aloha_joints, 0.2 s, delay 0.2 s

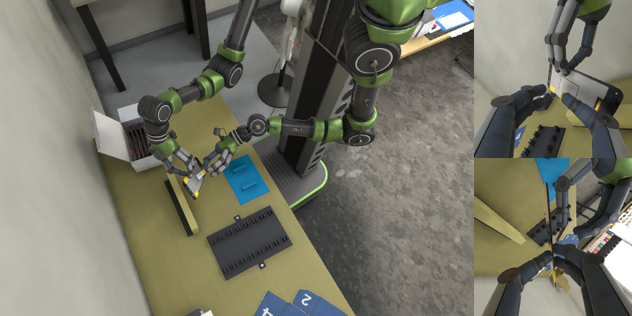R joints -20 26 90 14 -92 -114, 573 94 1032, -25 71 -66, -76 28 59, 0, tips 0 -8 144, 12 6 145, -12 6 146. L joints -37 -20 114 -48 -38 108, 509 111 1010, 91 40 5, 35 -69 -63, 23, tips 0 21 145, 12 -19 147, -12 -19 146. Torso joints 682. Base. Camera 673 537 1963, -25 -38 -89, -84 55 0
[-0.651, -0.354, 1.985, -0.830, -0.657, 1.890, 0.18, 0.000, 0.021, 0.145, 0.012, -0.019, 0.147, -0.012, -0.019, 0.146, -0.342, 0.457, 1.571, 0.246, -1.599, -1.997, 0.00, 0.000, -0.008, 0.144, 0.012, 0.006, 0.145, -0.012, 0.006, 0.146, 0.682, 0.000, 0.000, 0.000]

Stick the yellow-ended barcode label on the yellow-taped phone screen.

[-0.588, -0.378, 2.045, -0.577, -0.626, 1.652, 0.17, 0.000, 0.020, 0.145, 0.012, -0.018, 0.146, -0.012, -0.019, 0.146, -0.347, 0.424, 1.629, 0.378, -1.490, -2.268, 0.00, 0.000, 0.009, 0.135, 0.012, -0.009, 0.137, -0.012, -0.012, 0.137, 0.682, 0.000, 0.000, 0.000]
